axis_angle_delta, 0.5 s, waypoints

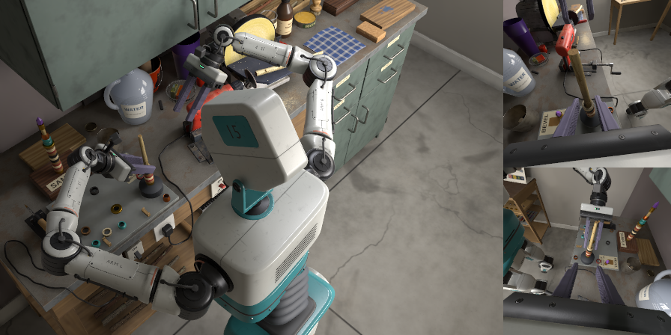R 489 -194 257, 6 66 -74, 100 -8 0, 44. L 513 -36 135, -6 -71 -70, -100 9 0, 38. Base. Camera -377 598 1436, 38 -50 -78, -78 -63 2

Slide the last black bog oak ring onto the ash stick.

right position: 0.0 0.0 0.0
left position: 1.0 4.7 0.3
base: 0.0 0.0 0.0
